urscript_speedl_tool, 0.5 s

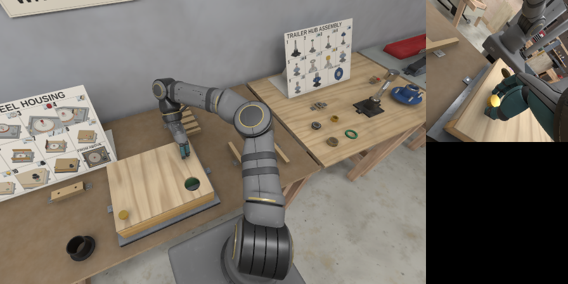R -102 585 437, -1 100 0, 33 0 -94, 29, tips 12 19 105, 18 60 106, 3 61 106. Base. Camera 1483, 0 78 63, 100 0 0

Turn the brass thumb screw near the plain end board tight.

speedl(in_tool([-0.001, 0.000, 0.000, 0.00, -0.01, -0.07]), a=5)
rq_move(164)
set_thumb([0.000, 0.000, 0.000])
set_index([0.000, 0.000, 0.000])
set_middle([0.000, 0.000, 0.000])
set_base([0.000, 0.000, 0.000])
